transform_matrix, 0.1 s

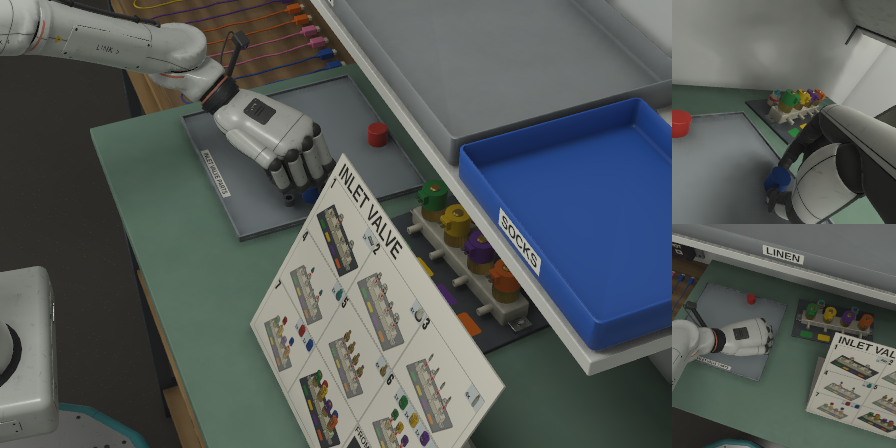R 620 144 34, 28 -6 -96, 65 -72 24, 15, tips 22 40 176, 22 91 177, 9 61 102, -14 57 90, -30 56 81. Base. Camera 407 -1131 1130, 14 72 -68, 98 -22 -3
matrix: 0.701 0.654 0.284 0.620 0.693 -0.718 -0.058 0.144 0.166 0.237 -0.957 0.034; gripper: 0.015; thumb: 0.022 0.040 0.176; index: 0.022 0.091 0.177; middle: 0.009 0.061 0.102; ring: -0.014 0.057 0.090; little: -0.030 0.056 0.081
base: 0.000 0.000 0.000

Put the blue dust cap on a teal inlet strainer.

matrix: 0.701 0.654 0.285 0.620 0.694 -0.718 -0.057 0.144 0.167 0.238 -0.957 0.034; gripper: 0.022; thumb: 0.021 0.036 0.177; index: 0.021 0.097 0.178; middle: 0.009 0.062 0.105; ring: -0.014 0.057 0.094; little: -0.030 0.056 0.085
